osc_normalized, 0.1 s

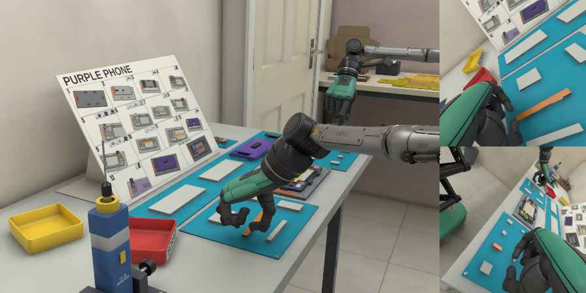R 510 -318 925, 0 0 -100, -1 100 0, 5, tips 18 32 106, 18 61 108, 6 43 74, -10 40 66, -21 39 60. L 522 304 868, 0 0 -100, -99 -15 0, 6, tips 18 -32 106, 18 -62 108, 7 -44 74, -10 -40 66, -21 -39 60. Base. Camera 216 945 1263, 46 -83 -31, -87 -49 1

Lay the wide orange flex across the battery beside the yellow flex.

[0.000, 0.000, 0.000, 0.000, 0.000, 0.000, 0.90, 0.000, 0.000, 0.000, 0.000, 0.000, 0.000, 0.000, 0.000, 0.000, 0.000, 0.000, 0.000, 0.000, 0.000, 0.000, 0.005, 0.004, -0.021, 0.000, 0.000, 0.000, 0.87, 0.000, 0.000, 0.000, 0.000, 0.000, 0.000, 0.000, 0.000, 0.000, 0.000, 0.000, 0.000, 0.000, 0.000, 0.000, 0.000, 0.000, 0.000]
